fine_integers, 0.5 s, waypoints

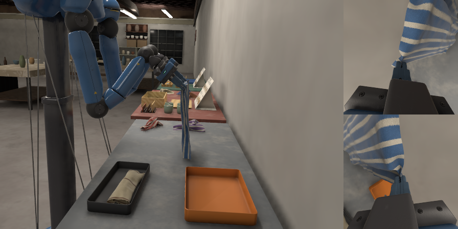R 508 -82 1167, 79 0 -61, 61 0 79, 3. L 507 98 1178, 79 0 -61, -61 0 -79, 2. Base. Camera 523 -1439 1342, -4 97 -22, 100 5 4
50785,-8177,116706,16786,16752,8159,319,50745,9840,117762,-16750,16812,-8198,155,0,0,0

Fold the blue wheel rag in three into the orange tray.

50788,-8183,116714,16783,16750,8164,570,50744,9835,117767,-16742,16804,-8207,0,-6,17,2
